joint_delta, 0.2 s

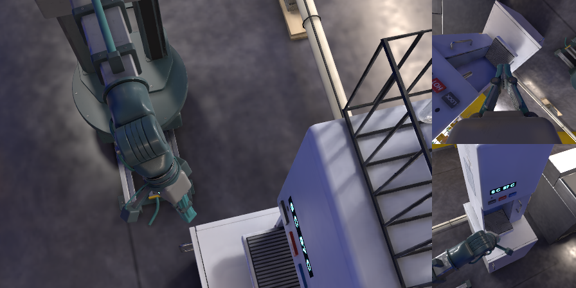R joints -6 99 86 36 10 -72 -124, 719 108 1060, 42 21 -88, -68 -58 -46, 0. Torso joints 685. Camera 953 113 2142, -32 7 -95, 23 97 0

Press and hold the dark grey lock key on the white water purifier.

R524504494495626539411500
